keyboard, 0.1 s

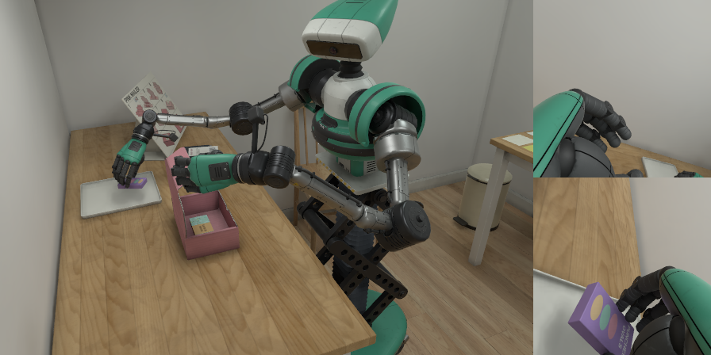R -483 679 1269, -36 93 -9, -9 -12 -99, 42, tips 14 18 124, 21 77 126, 4 74 125, -13 68 122, -27 70 109. L -170 393 823, -48 26 84, 87 1 49, 32, tips 15 -23 124, 21 -70 125, 4 -70 125, -13 -70 121, -27 -73 109. Base. Camera 1605, -1 47 88, 100 2 0

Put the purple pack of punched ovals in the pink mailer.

R> d1 e1 x15 thumb 0 3 -1
